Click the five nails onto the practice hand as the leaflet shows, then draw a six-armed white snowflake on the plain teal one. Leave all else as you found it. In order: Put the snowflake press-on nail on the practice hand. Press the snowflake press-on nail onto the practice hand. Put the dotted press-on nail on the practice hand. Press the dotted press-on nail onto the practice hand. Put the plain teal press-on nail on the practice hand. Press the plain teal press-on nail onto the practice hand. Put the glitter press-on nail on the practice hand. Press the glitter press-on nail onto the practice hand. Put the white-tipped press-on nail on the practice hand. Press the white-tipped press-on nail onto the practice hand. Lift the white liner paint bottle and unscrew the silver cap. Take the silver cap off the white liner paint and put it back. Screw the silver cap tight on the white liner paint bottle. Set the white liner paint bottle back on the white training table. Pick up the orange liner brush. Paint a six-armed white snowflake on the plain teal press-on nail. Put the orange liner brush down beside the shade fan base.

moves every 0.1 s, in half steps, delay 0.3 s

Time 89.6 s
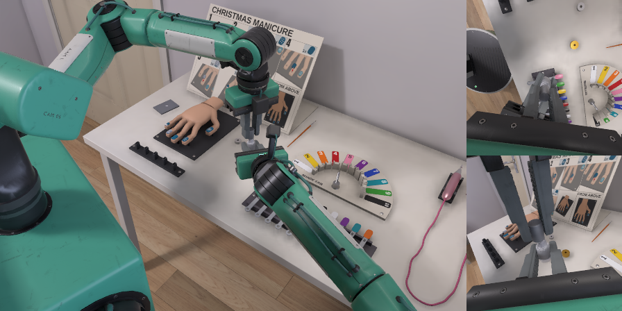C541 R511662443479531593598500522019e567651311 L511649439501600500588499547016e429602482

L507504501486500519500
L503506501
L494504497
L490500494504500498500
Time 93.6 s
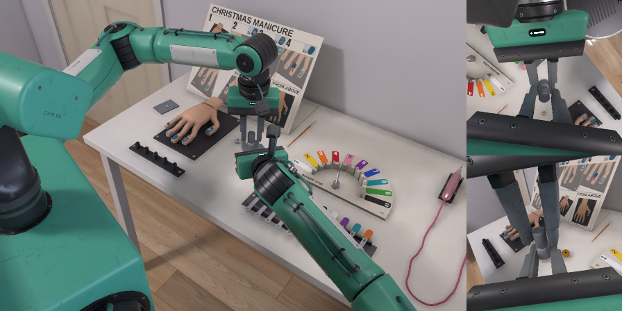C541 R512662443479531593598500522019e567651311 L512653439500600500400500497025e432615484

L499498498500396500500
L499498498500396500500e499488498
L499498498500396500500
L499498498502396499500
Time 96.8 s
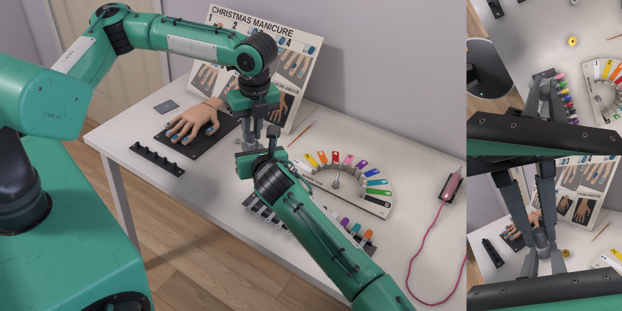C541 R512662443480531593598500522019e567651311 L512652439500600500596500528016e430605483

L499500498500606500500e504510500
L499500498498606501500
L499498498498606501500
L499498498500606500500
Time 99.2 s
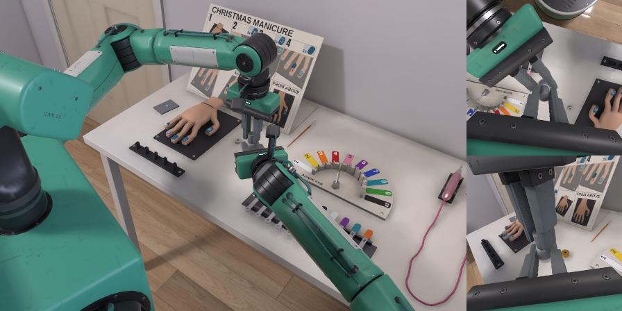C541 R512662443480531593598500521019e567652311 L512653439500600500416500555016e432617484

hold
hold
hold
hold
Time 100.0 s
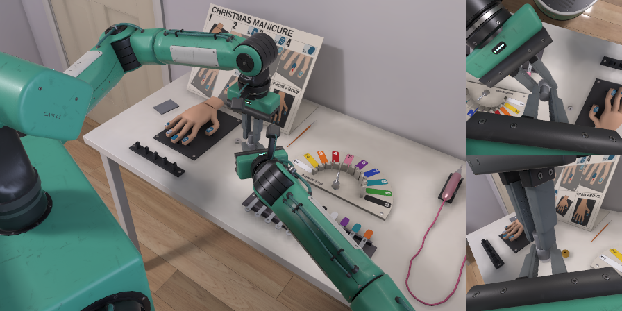C541 R512662443480531593598500521019e567651311 L512653439500600500416500555016e432617484

hold
hold
hold
hold
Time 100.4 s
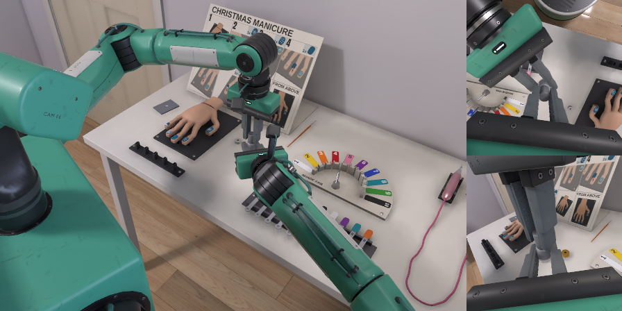C541 R512662443480531593598500521019e567651311 L512653439500600500416500555016e432617484

hold
hold
hold
hold
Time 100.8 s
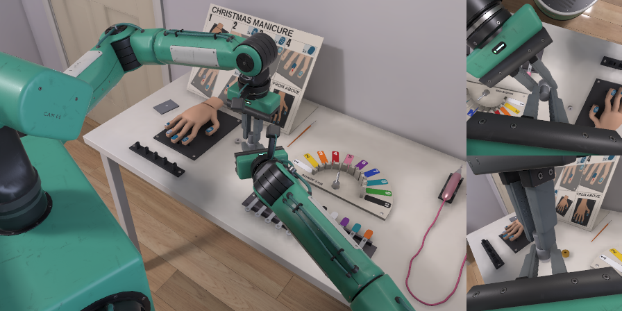C541 R512662443480531593598500521019e567651311 L512653439500600500416500555016e432617484

hold
hold
hold
hold
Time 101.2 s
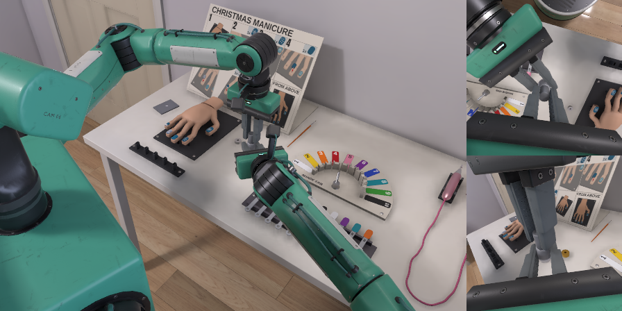C541 R512662443480531593598500521019e567651311 L512653439500600500416500555016e432617484

R498498496500498500517
hold
hold
hold
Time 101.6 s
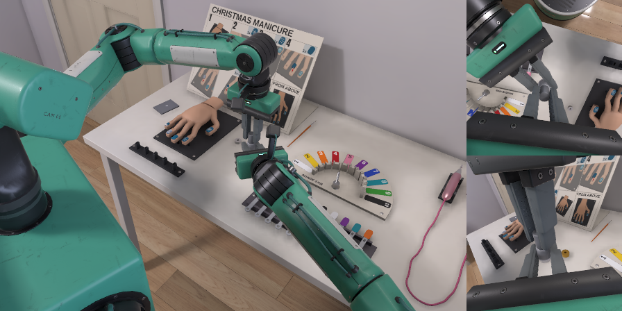C541 R512662443480531593598500521019e567651311 L512653439500600500416500555016e432617484

hold
hold
R499498494
R503490473
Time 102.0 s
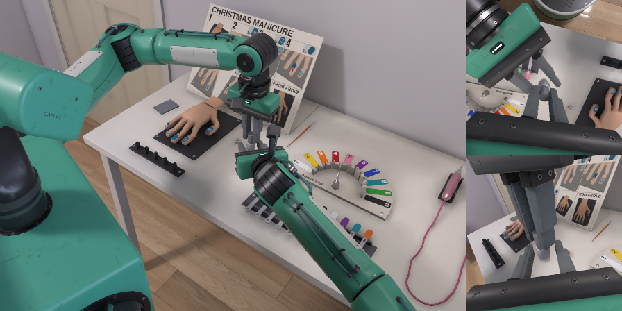C541 R512661443480531593598500522036e567651311 L512653439500600500417500556016e433617484

R511484449497502499500
R518480429492506498500e518462438 L498498496
R525482418485512497500 L496498500500494500500
R539488408468522495500 L487502509500474500500
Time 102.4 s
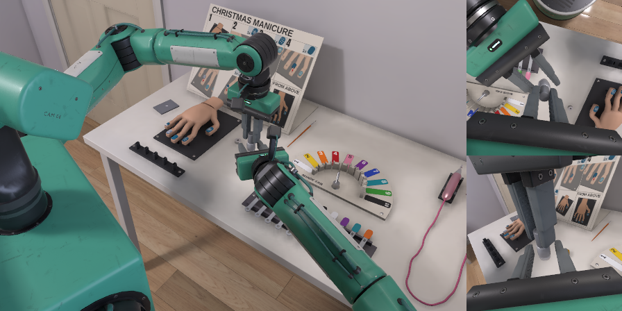C541 R512661441479531593598500522036e568650309 L512653439500600500417500556016e433617484

R547496403454530495500 L478508521500452500500
R548498401448534497500e509406458 L465514535502426499500
R548498401447536499500e506414465 L456518545502406499500
R549496398447536504500 L453518547500396500500
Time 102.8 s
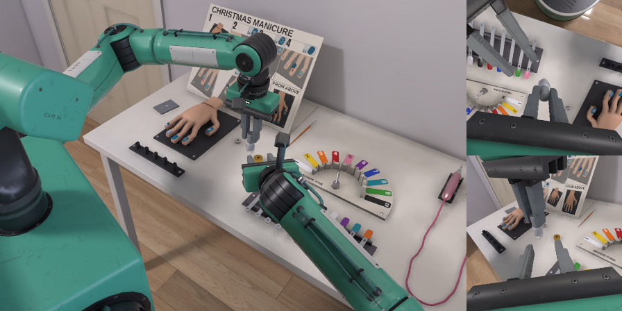C541 R518658424489543590599500512036e571641295 L511653440500600500413500549016e431617484

R547496394447536506500 L454520546500396500500
R546496393447536511500e493440467 L455524543501396502500
R546494393447536515500 L459526541501398502500e444506510
R544492394448536517500 L465532535500408500500
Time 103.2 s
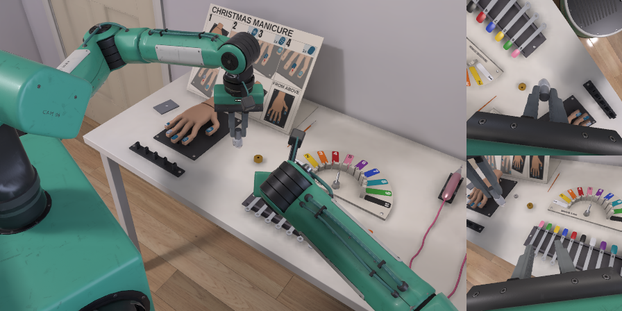C541 R529657403509572569599500487036e572623287 L503656448501600500401501488016e420618488

R542490393450536521500 L471540530502424499500
R539490396452536521500 L478560521500456500500
R536490403458532523500e491482466 L484576513500484500500
R528490426468524520500e494488472 L491580505
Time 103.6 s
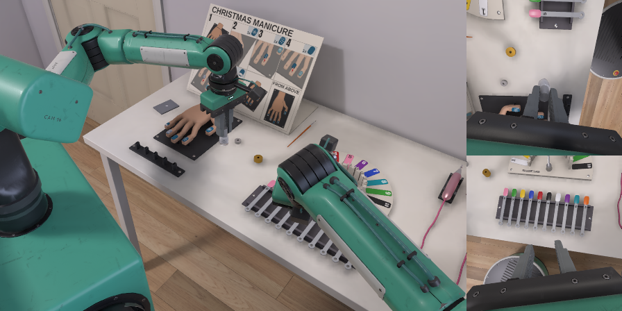C541 R538656381514593535593500462036e570614278 L494663457500600500433500425016e408620490

R516492450480516513500 L497572499
R507498476488508507500 L499554498
L500534500
L497520499
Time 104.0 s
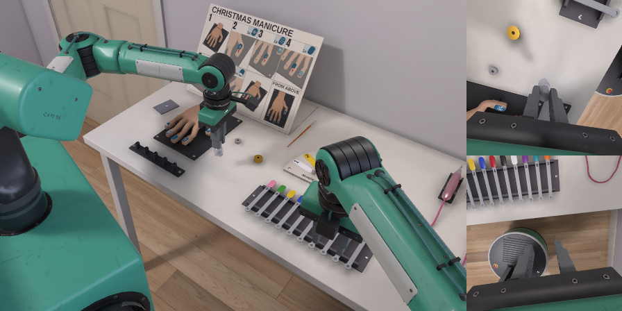C541 R545654362503600505582501443036e568610270 L491677461500600500450500414016e403626491

L497514499
hold
hold
hold
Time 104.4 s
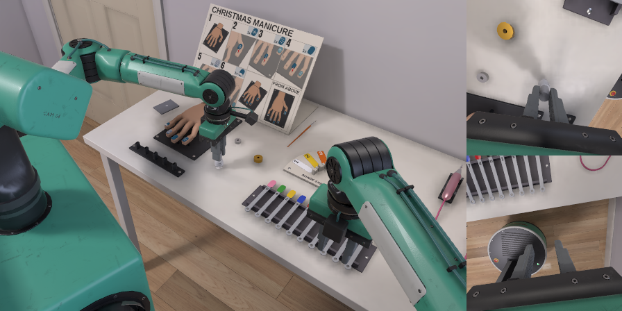C541 R546654359500600500580500440036e568611269 L491686461500600500450500414016e403630491

hold
hold
hold
hold
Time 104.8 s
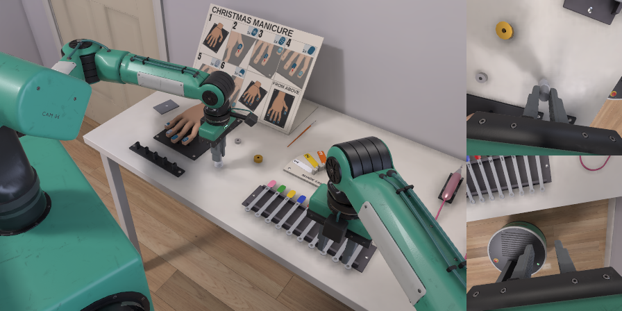C541 R546654359500600500580500440036e568610269 L491687461500600500450500414016e403630491

L499502498500500500520
hold
hold
R497498499
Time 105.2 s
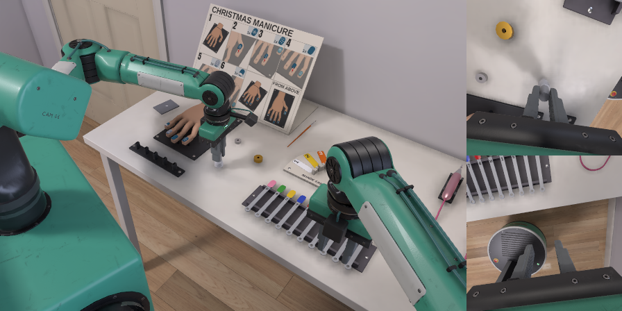C541 R546654359500600500580500440036e568611269 L491687461500600500450500414016e403630491

hold
hold
L498492501
L498468501
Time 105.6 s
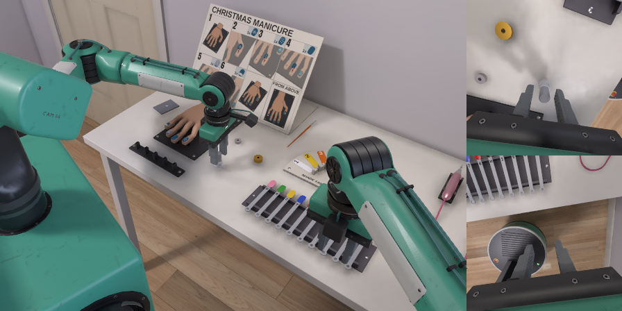C541 R546654359500600500580500440036e568610270 L491687460500600500449500414036e403631491

L499440498
L501416497
L504410500500504500484
L521426509500522500500
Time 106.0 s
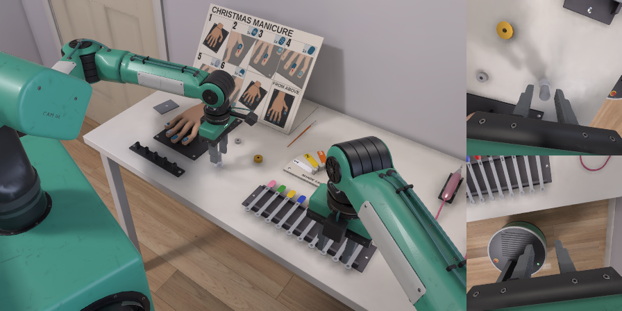C541 R546654359500600500580500440036e568610270 L491685461500600500450500414036e403630491

L543452515500542500500e543476495
L563480523500562500500
L575498529500578500500
L581510531500584500500
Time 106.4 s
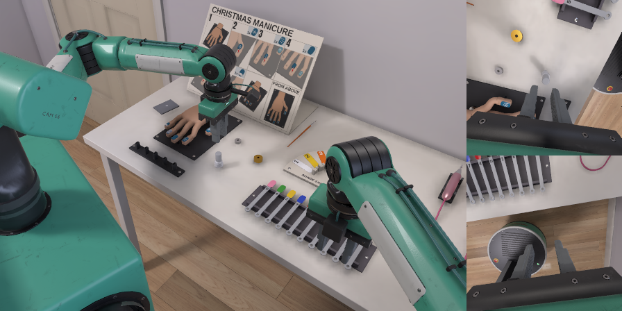C541 R546654359500600500580500440036e568610270 L493668461501600500444501417020e405624491

L582514533500586500500
L584514532502586499500e575504479
Re501500502 L584512532501584497500e575498475
L585512533501586497500e578498471
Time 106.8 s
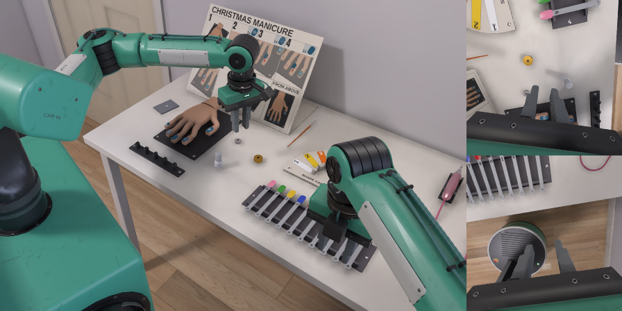C541 R546654359500600500580500440036e568611270 L508667467500600500410500456020e418623489

L583514534501586497500
L583512534501586497500
L577516533501582497500
L565528531501570497500
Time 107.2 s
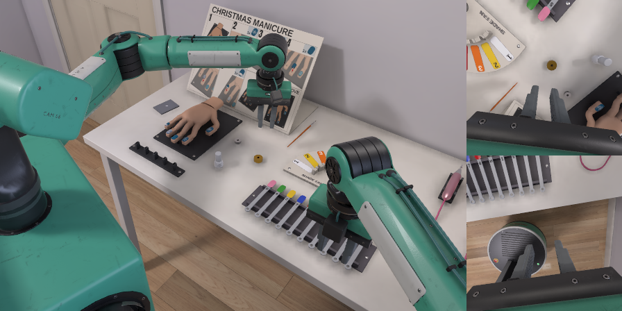C541 R546654359500600500580500440036e568611270 L526670474499600500401500516020e433623484

L549542530502552499500
L531554531502528499500e537520473
L515560528
L504556523
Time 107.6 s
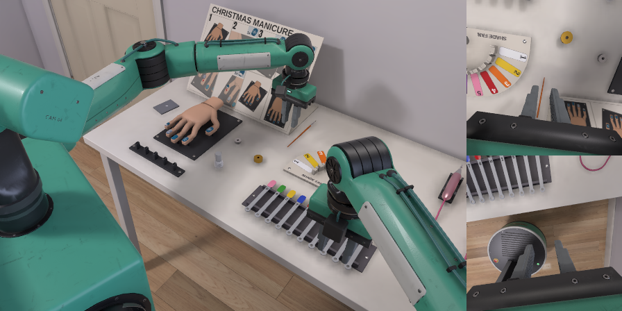C541 R547654359500600500580500440036e568611270 L542674481500600499427500568020e449625476

L500548516
L499526510
hold
hold
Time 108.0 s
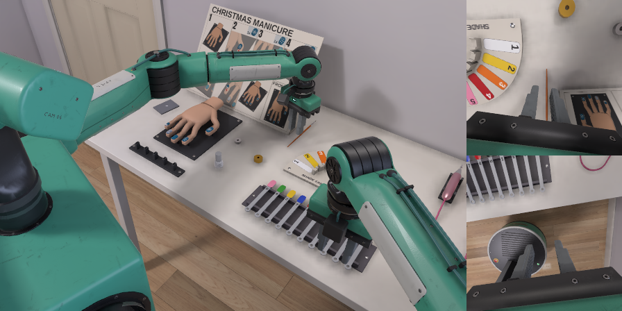C541 R546654359500600500580500440036e568611270 L547685487500600500436500577020e454630472

L497498499
hold
hold
hold
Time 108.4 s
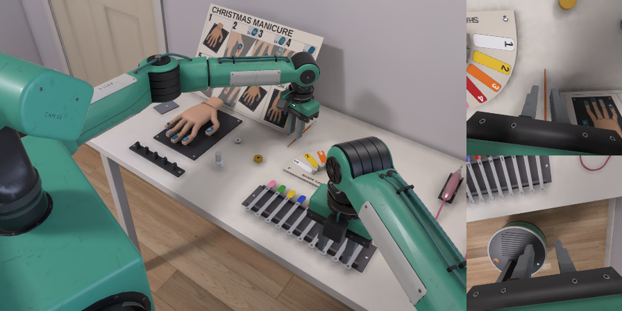C541 R546654359500600500580500440036e568611269 L547689488500600500435500576020e454631472

L498498501
hold
L497498499
hold
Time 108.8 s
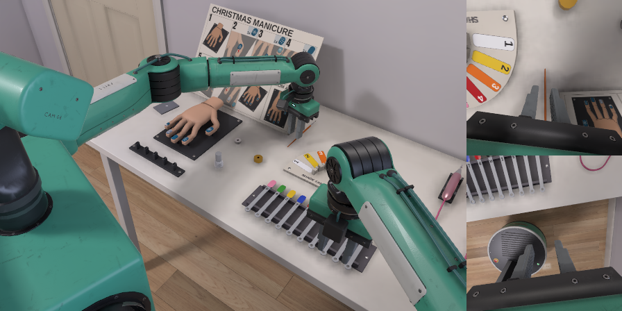C541 R547654359500600500580500440036e568611269 L547689488500600500435500576020e455631472

L496502500500500500494
L496514502
L497526504
L499526503
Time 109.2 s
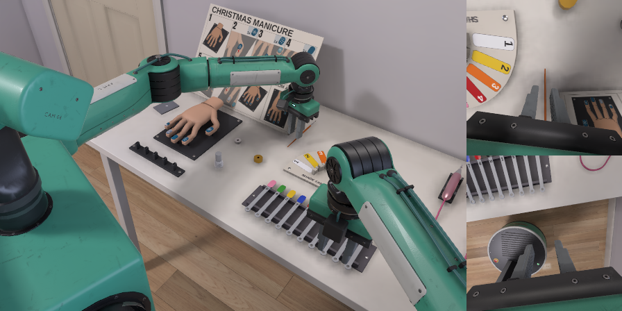C541 R546654359500600500580500440036e568611270 L547689488500600500435500576020e455631472

L498520501
L497514499
L497512499
L498510501
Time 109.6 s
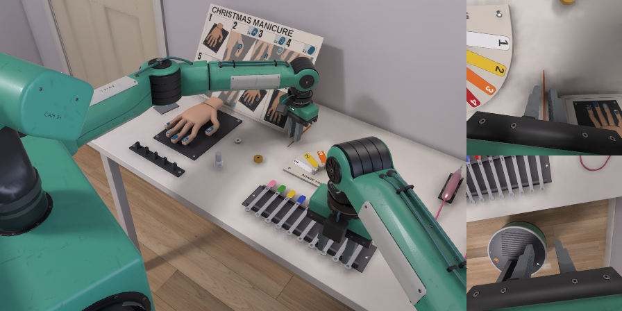C541 R547654359500600500580500440036e568611270 L547693489500600500435500576014e455634471

L498508501
hold
hold
L498504501
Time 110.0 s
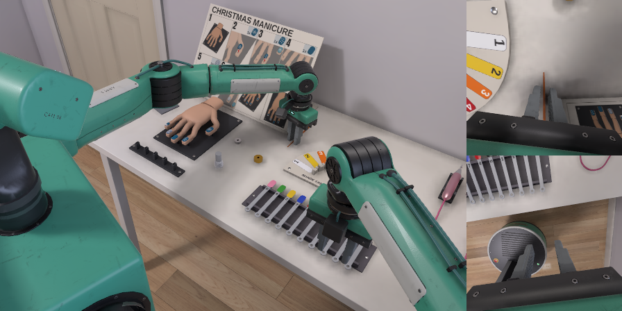C541 R546654359500600500580500440036e568610270 L547696489500600500435500576014e455635471

L498500501500500500486
hold
L497500499
R497498499
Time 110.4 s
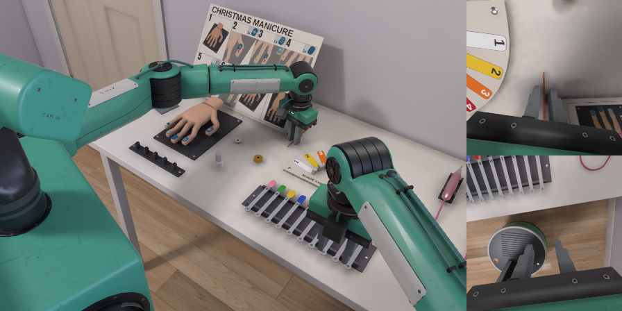C541 R546654359500600500580500440036e568611270 L547696489500600500436500576014e455635471

L495500496
L486496487
L476494477
L468494467e470496521
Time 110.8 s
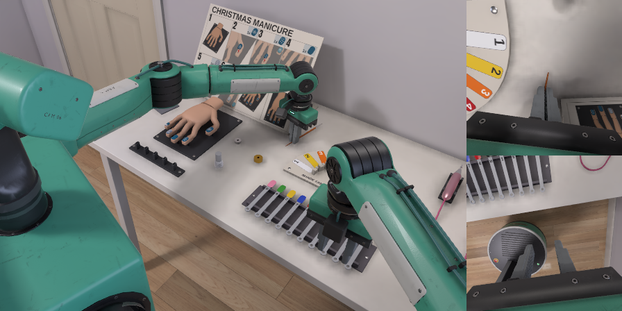C541 R546654359500600500580500440036e568611270 L547696489500600500436500576002e455635471

L463496461e467492523
L461496458e466500521
L463498461e468508517
L472500470e481504511
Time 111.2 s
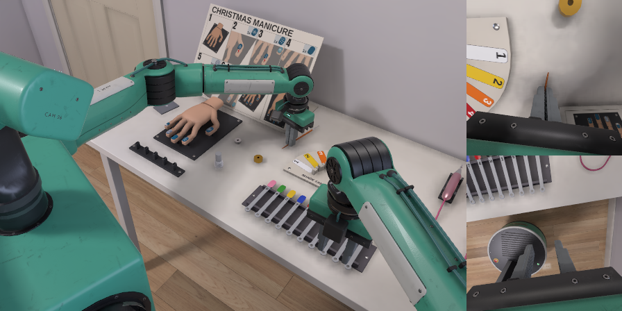C541 R547654359500600500580500440036e568611269 L543696485500600501435500576002e450635475

L480504481498500501513
L492500489
L495500496500500500500
hold
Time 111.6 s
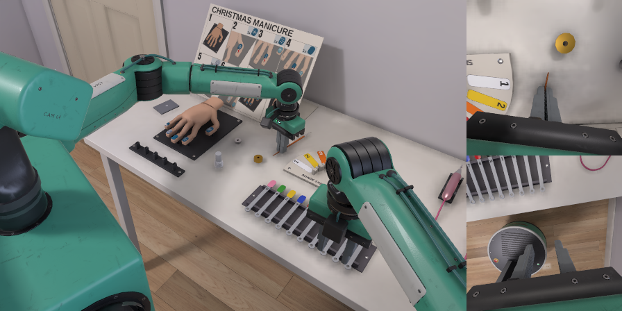C541 R546654359500600500580500440036e568611269 L536696477500600500435500576002e442635479

L499498503
L509496509
L518494515
L529494523
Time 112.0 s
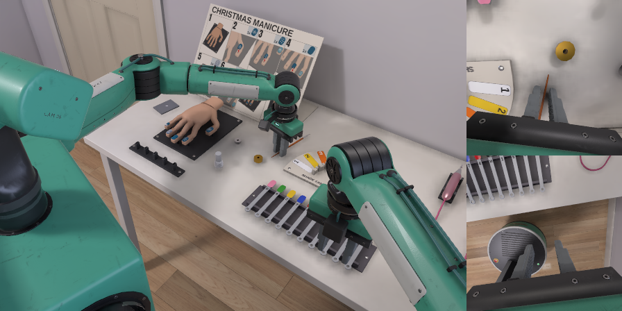C541 R547654359500600500580500440036e568610269 L535696476500600500435500576015e442635479

L533496527
L535498531
L535498531
L533498527
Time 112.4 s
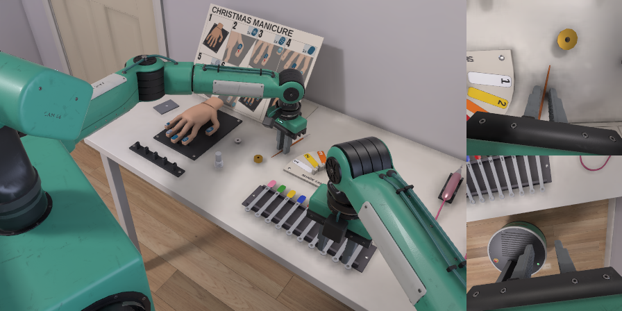C541 R546654359500600500580500440036e568611270 L539696479500600500436500576015e445635477

L526498522
L514498513
hold
hold
